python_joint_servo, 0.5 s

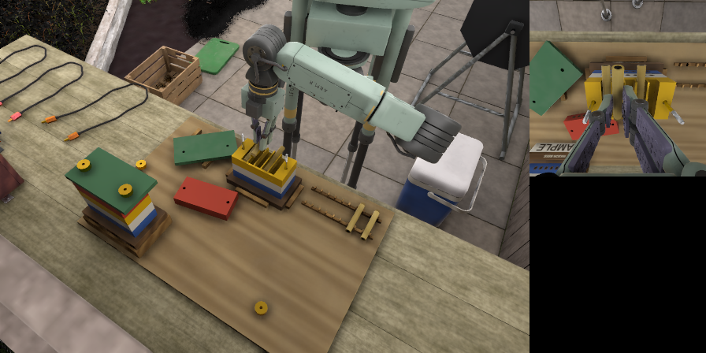R joints -37 107 53 132 56 103 96, 466 -162 159, 6 -2 -100, 34 94 0, 13. Torso joints 616. Base. Camera 1076 -22 824, -59 -13 -80, -21 98 0
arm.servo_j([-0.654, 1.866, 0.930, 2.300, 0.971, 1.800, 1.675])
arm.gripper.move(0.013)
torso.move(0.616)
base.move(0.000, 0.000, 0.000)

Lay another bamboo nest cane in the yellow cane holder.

arm.servo_j([-0.655, 1.852, 0.954, 2.313, 0.995, 1.788, 1.674])
arm.gripper.move(0.000)
